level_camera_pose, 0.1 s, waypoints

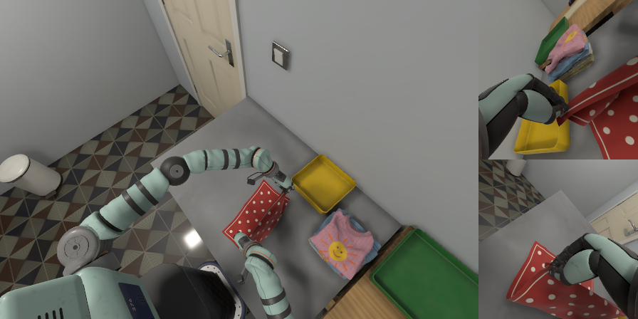R -82 876 119, -1 100 1, -57 -2 82, 0, tips 12 37 103, 15 47 105, 3 46 104. L 89 875 321, 12 99 -6, -88 14 46, 0, tips 12 -43 101, 18 -40 103, 3 -44 105. Base. Camera 983, -10 88 47, 99 11 0
R479719280499600501443498582000t500500500i500500500m500500500 L522719330512599494412514546000t500500500i500500500m500500500 B500500500

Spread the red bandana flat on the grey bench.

R474722284499600502443498582000t504520489i501484493m501494497 L517722334511599494412512547000t504485492i498512493m501508496
